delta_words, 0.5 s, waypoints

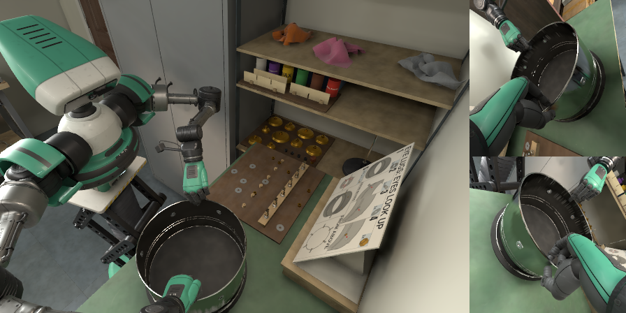R -122 696 217, 14 99 -1, 2 1 100, 0, tips 16 36 106, 19 52 109, 6 45 62, -10 42 56, -22 41 51. L -120 675 521, 18 98 0, 2 0 100, 0, tips 16 -39 124, 16 -55 126, 6 -45 62, -10 -43 56, -22 -42 51. Base. Camera 833, 0 68 73, 100 0 0

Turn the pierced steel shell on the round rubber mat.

R right 0 tipaway 0 open 22t499483500i498523499m500498509r500497506l501497504 L right 0 tipaway 0 open 17t500515500i499486500m500501509r500502508l501502507 B500500500
